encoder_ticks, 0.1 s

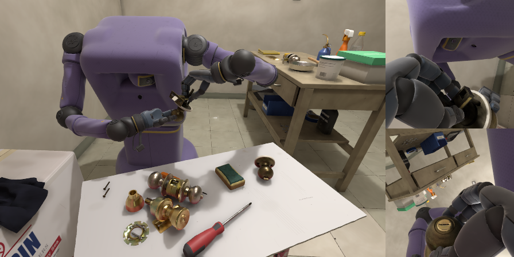R joints 65 3 -64 86 -49 53 -16, 468 196 167, 13 93 36, -96 20 -17, 39, tips 17 12 106, 26 67 106, 7 67 106. L joints 63 71 -25 120 -40 81 89, 462 242 239, 11 -53 -84, 61 70 -36, 8, tips 17 -29 105, 26 -52 106, 7 -52 106. Torso joints 26. Camera 1088 278 461, -87 -3 -48, -4 100 1
2784,2083,1322,3023,1492,2656,1865,39,17,12,106,26,67,106,7,67,106,2765,2851,1759,3414,1591,2971,3066,8,17,-29,105,26,-52,106,7,-52,106,26

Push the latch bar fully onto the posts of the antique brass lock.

2784,2080,1323,3023,1494,2654,1866,24,25,58,85,26,35,92,7,48,101,2765,2856,1763,3413,1598,2974,3065,0,24,-68,81,26,-22,86,7,-35,98,26
